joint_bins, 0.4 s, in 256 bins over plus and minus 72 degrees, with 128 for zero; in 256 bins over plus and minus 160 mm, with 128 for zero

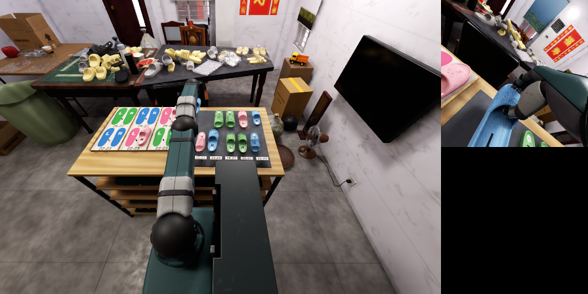R joints 88 75 25 34 2, 111 -838 125, 2 -16 -99, 2 -99 16, 39, tips 15 20 124, 21 74 126, 4 74 125. Torso joints 599. Base. Head -90 50. Camera -60 95 746, 0 -64 -77, -100 0 0

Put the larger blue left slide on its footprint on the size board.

128 128 128 128 128 64 128 128 128 128 128 128 128 128 128 128 136 128 128 128 128
